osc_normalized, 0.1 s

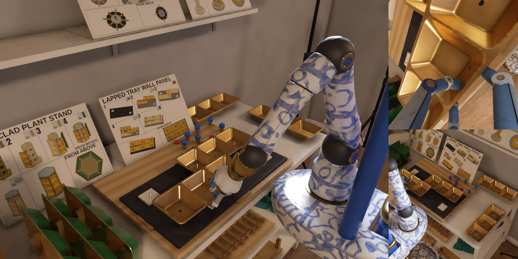R 321 305 102, 52 1 -85, -85 -1 -52, 41, tips 0 9 135, 33 21 147, -32 21 147. Base. Camera -186 932 810, 60 -63 -50, -72 -69 1

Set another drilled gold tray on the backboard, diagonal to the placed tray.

[0.009, 0.003, -0.012, 0.005, 0.014, 0.000, 0.48, 0.000, 0.000, 0.000, 0.000, 0.000, 0.000, 0.000, 0.000, 0.000, 0.000, 0.000, 0.000]
